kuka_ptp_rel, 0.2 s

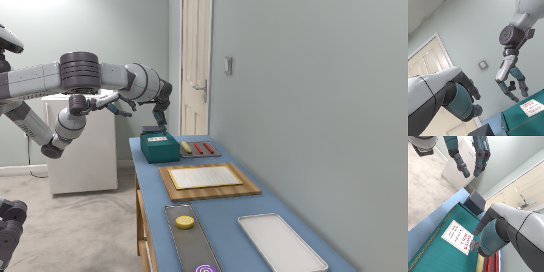R joints -35 142 65 90 125 -41 -54, 848 -79 124, 25 -1 -97, 10 100 1, 6, tips 22 41 153, 23 80 157, 9 54 93. L joints 64 26 -38 138 -24 -73 46, 714 62 198, 82 -3 -57, -57 1 -82, 14, tips 22 -41 153, 30 -75 155, 6 -75 154. Torso joints 276. Base. Camera 459 -1631 531, 35 90 -26, 94 -35 3

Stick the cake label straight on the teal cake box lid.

R: PTP_REL {A1 -0.96, A2 -0.31, A3 -0.58, A4 0.77, A5 -0.80, A6 1.39, A7 0.02}
R: GRIP(3.5)
R: SET_index({index_x 0.3, index_y -2.2, index_z -0.5})
L: PTP_REL {A1 -0.01, A2 0.01, A3 0.01, A4 -0.10, A5 0.03, A6 0.07, A7 0.04}
L: GRIP(14.0)
